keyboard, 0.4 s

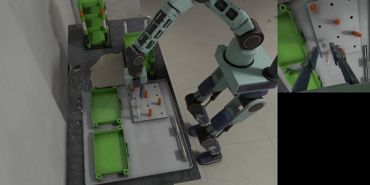R -24 1000 741, 0 100 1, 99 0 16, 38. Base. Camera 1128, -1 80 60, 100 1 0

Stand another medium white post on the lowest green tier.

> f24 s1
